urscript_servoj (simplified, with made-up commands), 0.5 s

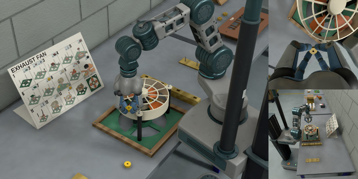R joints 25 -104 18 95 0 67 -107, 287 315 989, 0 1 -100, -99 -10 0, 19, tips 0 -19 156, 19 0 157, 0 19 156, -19 0 157. Torso joints 578. Base. Camera -609 1089 2024, 58 -52 -63, -67 -74 0
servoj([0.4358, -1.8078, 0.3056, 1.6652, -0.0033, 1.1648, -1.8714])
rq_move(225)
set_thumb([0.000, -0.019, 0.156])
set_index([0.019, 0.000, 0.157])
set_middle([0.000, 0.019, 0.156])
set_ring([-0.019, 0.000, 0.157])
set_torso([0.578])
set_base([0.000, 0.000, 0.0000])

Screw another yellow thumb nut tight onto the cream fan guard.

servoj([0.5169, -1.8994, 0.2040, 1.7508, -0.0100, 1.1846, -2.6064])
rq_move(249)
set_thumb([0.000, -0.010, 0.152])
set_index([0.001, -0.001, 0.148])
set_middle([0.000, 0.002, 0.147])
set_ring([-0.001, -0.001, 0.148])
set_base([0.000, 0.000, -0.0002])
